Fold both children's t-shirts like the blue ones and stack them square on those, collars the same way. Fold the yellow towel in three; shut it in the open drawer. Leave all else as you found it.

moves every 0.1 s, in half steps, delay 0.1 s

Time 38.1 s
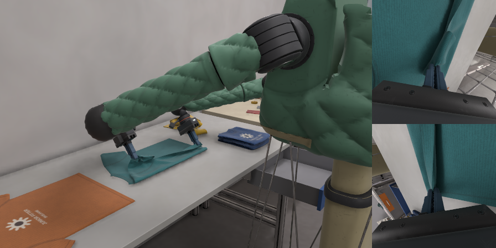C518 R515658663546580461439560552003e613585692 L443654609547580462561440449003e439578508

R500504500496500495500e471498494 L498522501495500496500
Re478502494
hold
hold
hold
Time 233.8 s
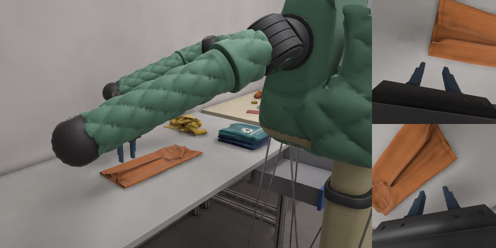C518 R423635613504600500407504463043e533536663 L442636566500600504571497571044e440566438

R460518435498468497500e445538409 L498516507506498501500
R467522445500468497500e452538411 L499518508
R476524453500470497500e458538416 L499520506503500500500
R483526463498468497500e467538425 L499524506506500501500
R492528476498470497500e476536438 L498526504506500501500
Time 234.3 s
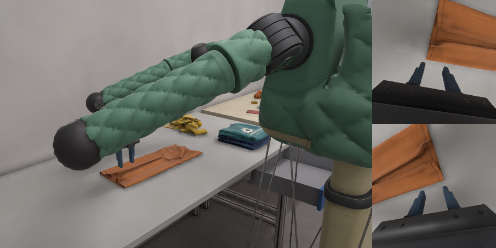C518 R412642597509600500423507436043e521543643 L440642567500600508570494571044e441568438

R500536487499482498500 L500534503
R505542496500494500500 L501542504
R507548500 L502548506
R507550500 L502548506
R506542498 L500544503
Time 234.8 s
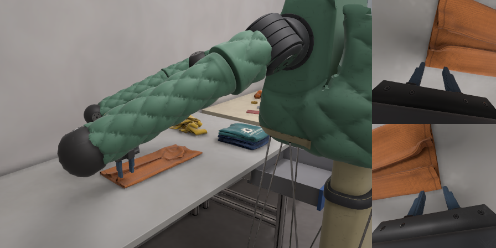C518 R412654595511599500431508428043e518551636 L440654568500600509570493571044e443573439

R507534500 L501534502
R506520501501500502500e492522466 L503522500
R506512501e492516469 L503512500
hold
hold
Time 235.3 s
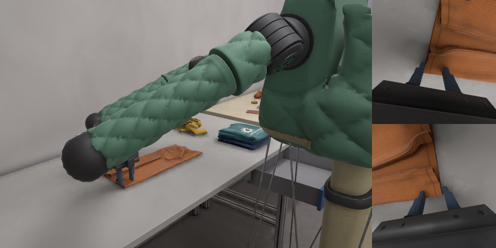C518 R413662595510599501431508428043e518556633 L439661568500600509570493571044e444577440

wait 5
R504494499
hold
R503496500
hold
L503498500
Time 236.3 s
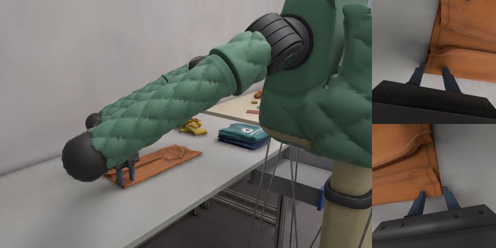C518 R413662595510599501431508428043e519556633 L439661568500600510570493571044e444577440

R504498499 L503500500
R504502499 L503502500
R504504499 L503502500
R503504500 L503502500
R503502500 L503502500
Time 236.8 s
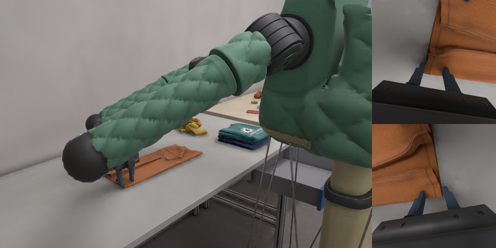C518 R413663595510599501431508428043e519557632 L439662569500600510570493571044e444577441

R504502499 L503502500
R506504501 L503502500
R504504502 L503504500
R504504502 L501504502
hold
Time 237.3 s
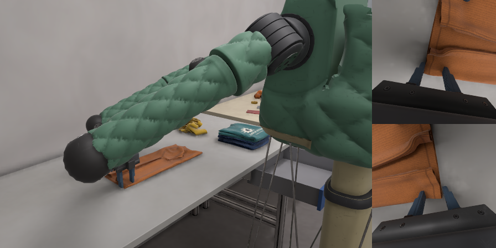C518 R413664594510600501431507428044e519558632 L440663569500600510570493571044e444578441

hold
R504504502500500500493 L503502500500500500493
R508504504 L504502502
R510502507 L506502505
R512502509502500499493 L510502507502500499493
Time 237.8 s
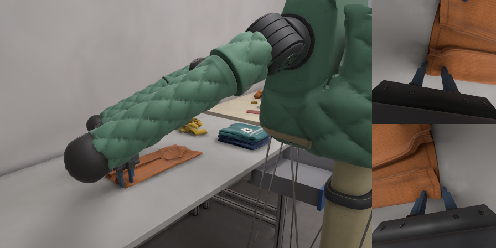C518 R413664595509600500431507428037e519558632 L440664569500600509570494571037e444578442

R512502509 L512502509
R512502509500500500493 L510500507500500500493
R512502509 L510500507
R510502510500500500493 L510502507500500500493
R510502507 L509502506
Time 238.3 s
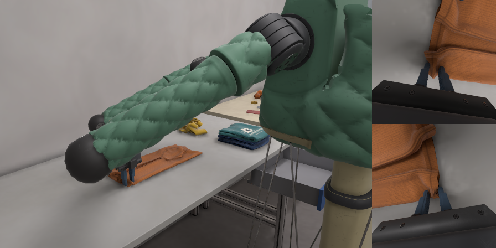C518 R415664597510600501431507428016e520558635 L441664571500600509570493571017e444579443

R508502504500500500494 L508500504500500500493
hold
R506504501500500500496 L503502500500500500497
hold
R504504499498500501497 L503502500500500500497
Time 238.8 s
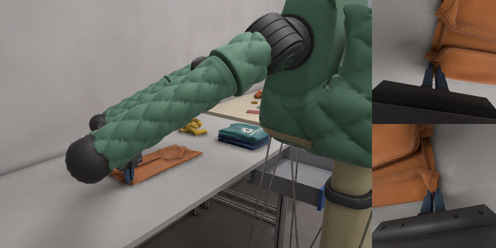C518 R416664598510600501431508428006e520557636 L442664572500600510570493571007e444580444

hold
hold
hold
R507482502497502500500 L506480501500500503500
R508460504494502502504 L507460502496500505500
R510448510495502504500 L510450507496498505500
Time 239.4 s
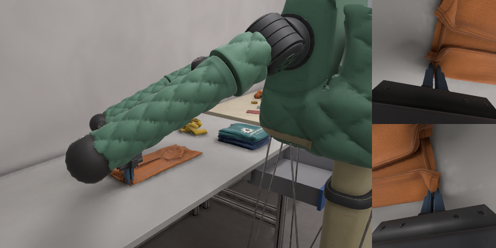C518 R416663597510600500431507428004e521557637 L442662572500600509570493571006e444579444

R516450511495500504500 L515450514496500505500
R519450516495500504500e508482524 L519452516496500505500
R520454517495500504500e512482526 L521456519495500504500
R522456523495500504500e518486531 L524458522495500504500
R526460525495500504500e518490531 L526458525495500504500
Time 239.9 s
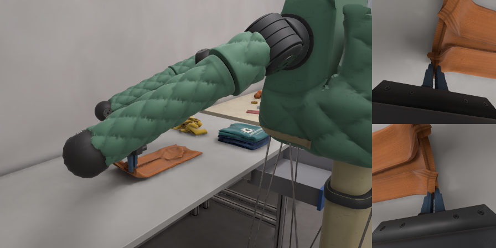C518 R419650601506600496430501428005e526549650 L446650575495600506569499572006e442578447

R530460530495500504500 L530460530495500504500
R532460533495500504500 L532462533495500504500
R536462535495500504500 L536464535495500504500
R540464537497500502500 L540466537496500505500
R541468539497500502500e534490539 L541468539496498505500
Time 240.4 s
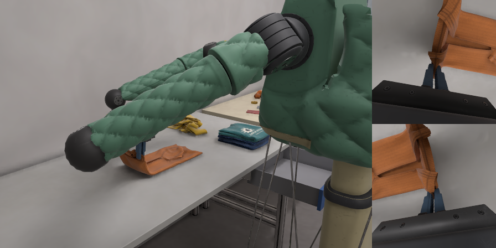C518 R427640609502600492430495428005e536543664 L453640584492600502569504572006e440579458

R541472542496500505500e535490541 L543470541495498504500e494508566
R543474545495500504500e541494542 L546474546495500504500e495508571
R546476546495500504500e541498539 L544476547495500504500
R547480547495500504500e547500540 L547480547495500504500
R548482549495500504500 L550484548495500504500
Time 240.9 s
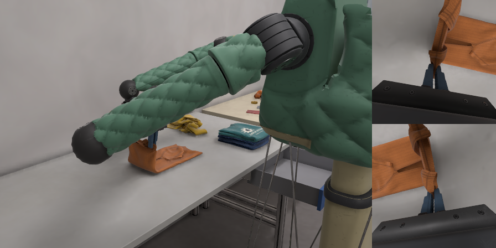C518 R438633621499599488431490429004e549538679 L465633596488599498568510572006e439582476

R551484549497500502500 L551486549496500505500
R551488549497500502500 L550490550496500505500
R548492549495500504500e548504532 L548492549495500504500
R550496550495500504500 L550496550495500504500e503494582
R548498549496500505500 L548500549496500505500e497474584
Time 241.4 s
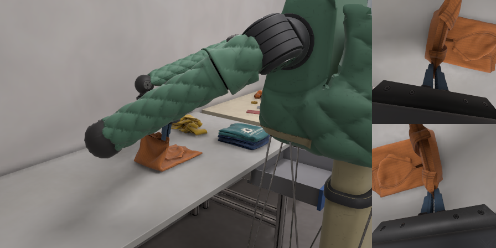C518 R451630635495599484431486429004e565536691 L478630610485599494568515572006e441586496

R548504549496500505500 L548502549496500505500e497466584
R548506549495500504500 L550506548497500502500e501468586
R546508546495500504500 L546508546497500502500e510482577
R544512542 L544512542495500504500e510478577
R543516541497500502500 L543516541495498504500e514478577
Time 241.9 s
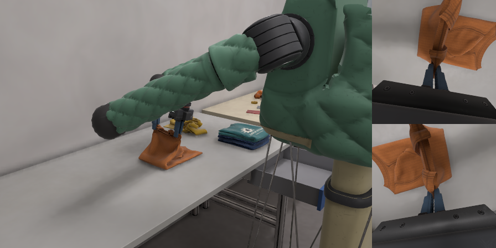C518 R464632649491598480432480430004e582537700 L491632623481598491567520571006e442579517

R539520536495500504500 L537518540498498504500e523498565
R537522537496502505500 L537522537498500504500e530512560
R535524534496500505500 L535524534495500504500e532516553
R533524531495500504500 L533526531495500504500e532516551
R529528526497500502500 L529528526498500504500e530516545
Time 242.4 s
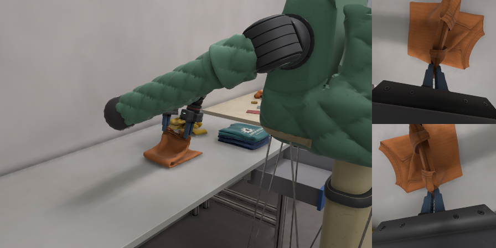C518 R475638660488597477432475431004e596540705 L501638635477596486566526571006e448578535

R525532524498500504500 L525530524498500504500
R520532520496500505500 L521532519495500504500
R519536516495500504500 L520536517495500504500
R517538513497500502500 L515538514498500504500
R513538510498500504500 L513538510498500504500
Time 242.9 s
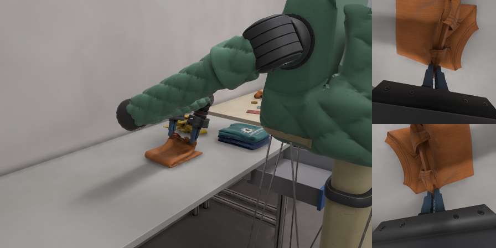C518 R481648667485595473433470432004e605547706 L508648642474595482565531570006e455583545

R509538506496500505500 L508538504496500505500
R506536501496500505500e496530491 L506536501
R502520499 L502520499498500501500
L500504497
hold
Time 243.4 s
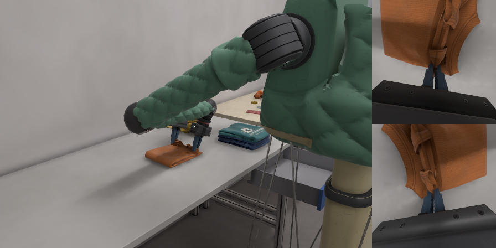C518 R483658669481594470434466433004e607552705 L510658644471594480564534569006e460586548

hold
hold
R500498497
R499498496 L498498497
hold
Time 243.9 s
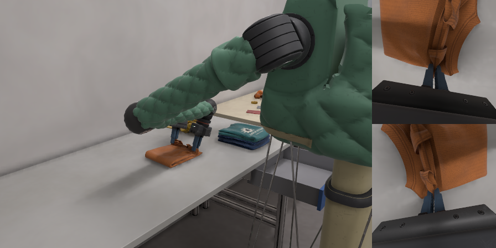C518 R483658669481594470434466433004e607552705 L510658644471594480564534569006e460586548

hold
hold
R502496499507502492524 L503496498508500494522
R503496500515502487500 L504494499515502487500e488502477
R505494504518500484500 L505496504517502483500
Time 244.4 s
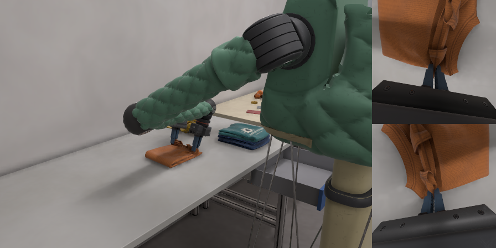C518 R483658669485595474433470432006e605552705 L510658644474595483565530570006e459587547

R509496508518498484500 L509496508515502484500
R514498512517498485500 L516498511517500485500
R520496517517500485500 L520496517517500485500
R523496521515500487500 L521498519513502488500
R523494521512500489500 L520496520512500489500
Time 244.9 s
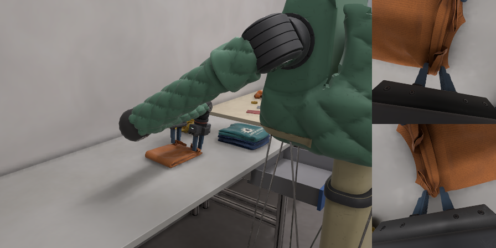C518 R487658673499599489430491429028e599546704 L513658648489599498569509572028e457590539

R523498521508500491500 L523498521510500490500
R523498521507500492500e492496499 L524498522508500494500
R523492521e497494500 L523494521e513502525
R520488517 L520490517502500499500e513496528
R513492510 L513490510
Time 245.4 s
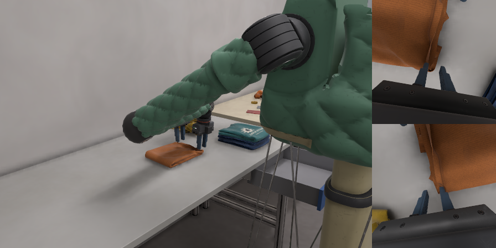C518 R493657679505600495430500428028e599542705 L519657654494600505569500572028e460592541

hold
R499496496
hold
hold
R500490497500498500500 L500492497
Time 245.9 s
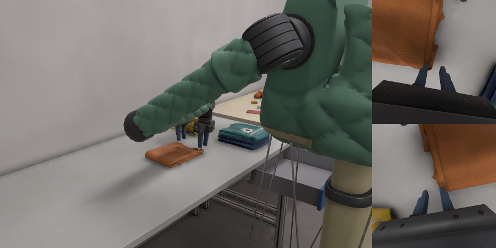C518 R494657680505600495430500428028e601542706 L520657655495600505569500572028e461592543

R500482497 L503484498
R500468497 L502468496
R500458497 L502456496
R500450500 L500450497
R498446501 L501448494
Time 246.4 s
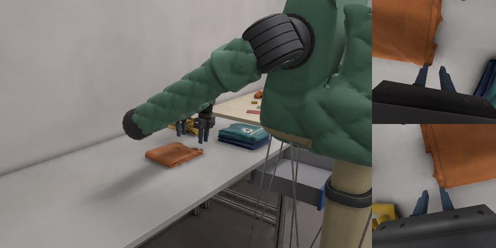C518 R494650680505600495431500428028e602539707 L521650655495600505569500572028e460590543

R495454496e490482500 L500454493
R492462493 L496462491
R487464490 L491466484e488484497
R483466483 L486468478e483482490
R477468475 L483468473
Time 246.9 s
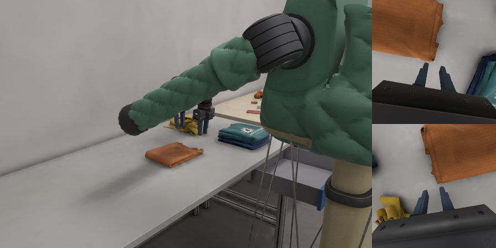C518 R492639679505600495431500428028e603533707 L519639652495600505569500572028e456586542

R471470471 L476470468
R467472465 L471472461
R460472460 L468474457
R458476456e444500482 L463476450
R453478453500498500500 L458478446
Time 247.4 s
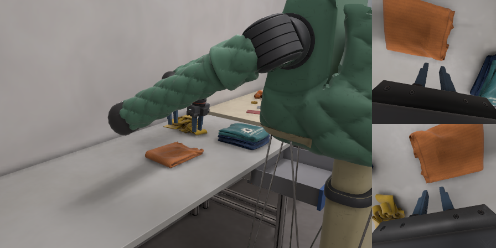C518 R482632671505600495431500428028e595531705 L512632643495600505569500572028e450582534

R448480446 L453482443e467482442
R444482442 L449484438
R440486440 L447486435
R439490438e421514461 L446488433
R446492443e427508462 L450492440
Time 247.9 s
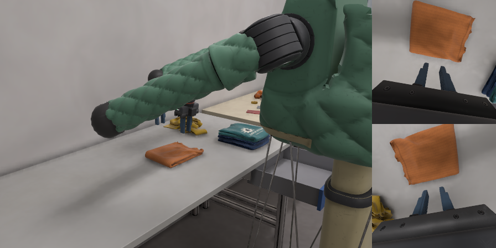C518 R467628656505600495431500427028e579531699 L497628627495600505569500572028e440578515

R454492452 L459494448
R471496467 L474496465
R484496482 L485498479
R494498492 L496498491
hold
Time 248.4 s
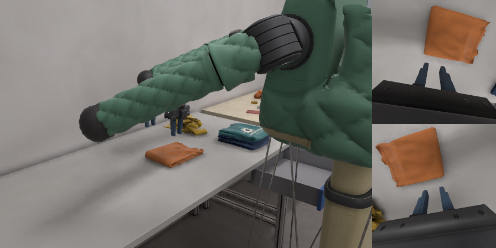C518 R457627646505600495431500427028e567531693 L489627616495600505569500572028e436575501

hold
R503496500
L502498499
hold
R503496500 L503498500
R504496502
hold
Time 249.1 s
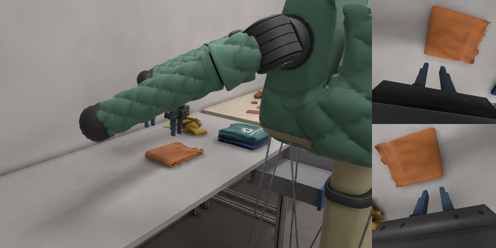C518 R457627646505600495431500427028e567531693 L489627616495600505569500572028e436575501

hold
hold
R500512487503500498520 L494512495503500498520
R498528474506498495500 L484530489505500496500
R496546461508498494500 L475548486507498492500e503514460
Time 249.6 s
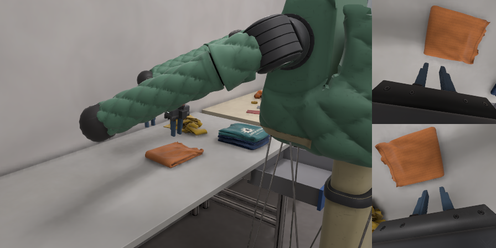C518 R457628646506600496431501427032e566532692 L488628616496600506569499572034e436576499

R495560459508498491500 L470562487510498490500
R499568468508498491500e448538456 L477570489511498492500
R503570478510498493500 L486570495508498494500
R504572489 L493570500
R505572494 L497570502502500499500
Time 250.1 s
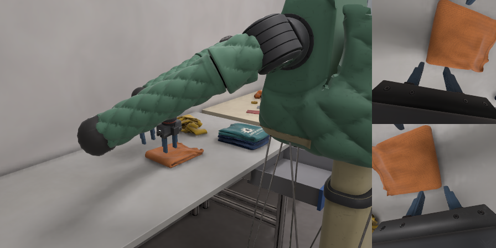C518 R456645637513599504433512426048e555539683 L482646613503599513567488573048e439582488

R506560498e485546476 L500558503e514522505
R504544499e485534479 L501544502e509514508
R503522498 L501520502
hold
hold
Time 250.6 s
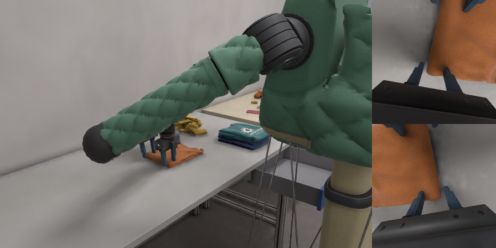C518 R456660636514599505434513426048e553548680 L481660614504599514567487573048e441587487

hold
hold
L503498500
hold
R501498502 L504498502
hold
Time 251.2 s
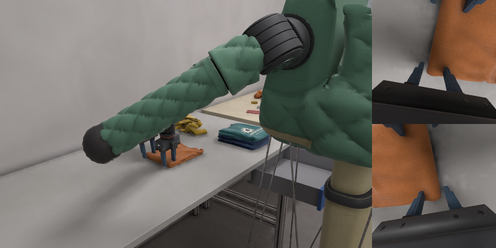C518 R456660636513599505434513426048e553548680 L481660614504599514567487573048e441587487

R503496500 L504496499
hold
hold
hold
R503498500 L503500500
R503502500
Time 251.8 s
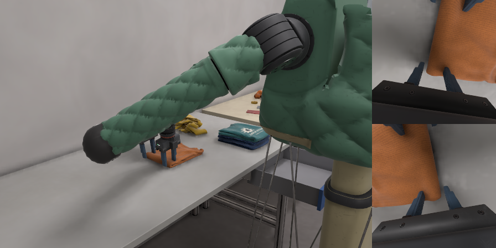C518 R456660636513599505434513426048e553548680 L481660614504599514567487573048e441587487

R504504499 L503502500
R504504499 L501502502
R504504499 L503502500
R503506500 L504502502
R503506500 L504504502
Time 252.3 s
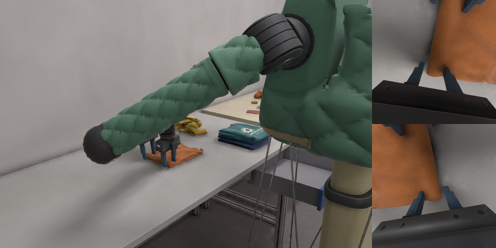C518 R456662636513599505434513426048e553549679 L481661614504599514567487573048e442588487

R504504499 L503504500
R506504501 L503502500
R506504501 L503502500
R504506499 L503504500
hold
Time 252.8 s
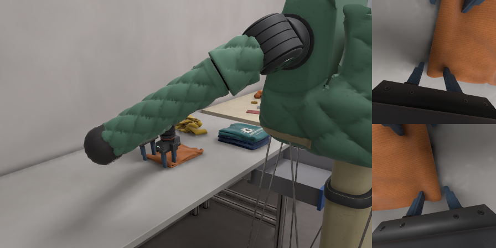C518 R457663636513599505434513426048e553550679 L481663614504599514567487573048e442588488

L501502502
R503504500 L501502502
hold
hold
R506504501500502500493 L503500500498500501493
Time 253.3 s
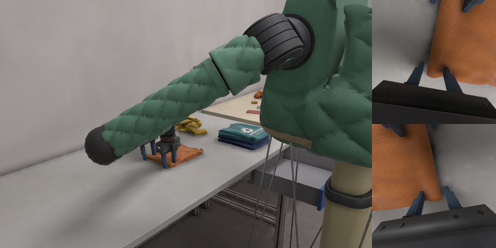C518 R457663636514599505434513426048e553550679 L481663615504599514567487573048e442589488

R508504504 L505500504
R509504506 L506500505501500502493
R510502507500500500493 L508500504501500502493
R510502507 L508502504498500501493
R509504506498500501493 L508502507498500501493
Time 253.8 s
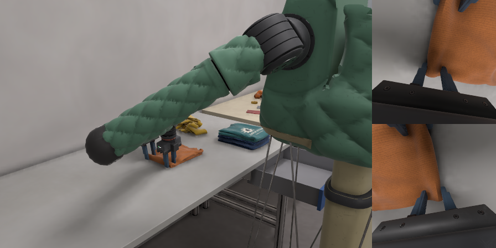C518 R458663638514599505433513427034e553550680 L482663616504599514568487573030e443589489

R509502506 L508502507500500500493
R509504506498500501493 L508502504500500500493
R509504506 L507502502498500501493
R505504504500500500493 L504502502498500501493
R505504504 L503502500500500500493
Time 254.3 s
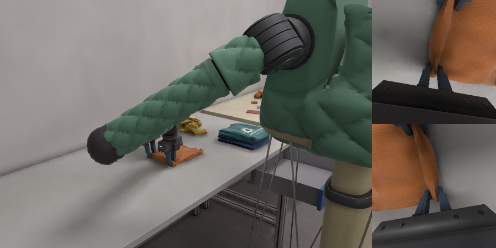C518 R459663639514599505433513427016e555550681 L483663617504599514567487573015e443590491

R504504502500500500494
L504504499498500501496
R503506500498500501496
L504504499500500500497
R504506502501500502497
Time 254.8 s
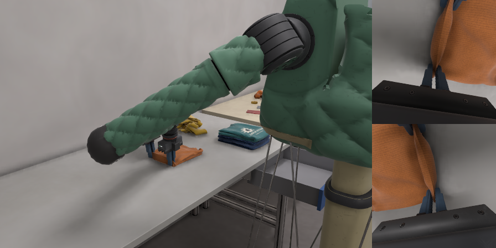C518 R459663639514599504433513427009e555550681 L483663617504599514567487573007e443590491

hold
hold
L504504499498500501497
R505502504498498501497 L504500499498500501504
R505500504 L504496499498498501500
R505496504498498501500 L506494501498496501500
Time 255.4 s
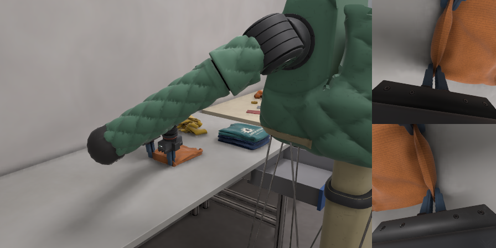C518 R459663639513599505434513426007e555549681 L483663617503599514567487573007e443590491

R505492504 L507490502
R506490505 L507486502
R506486505 L507484502
R508480504 L508482504
R509476506 L509478506
